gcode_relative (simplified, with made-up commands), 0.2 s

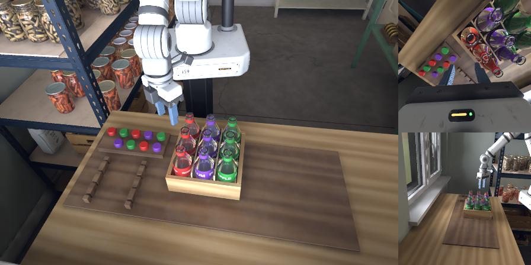R 517 -85 198, 0 1 -100, 75 66 0, 48. Camera 1067 11 702, -69 -1 -73, 4 100 -5

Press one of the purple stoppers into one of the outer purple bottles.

G91 G1 X-12.0 Y-32.6 Z-30.2 A0.2 B-0.1 C-5.1 S48.1
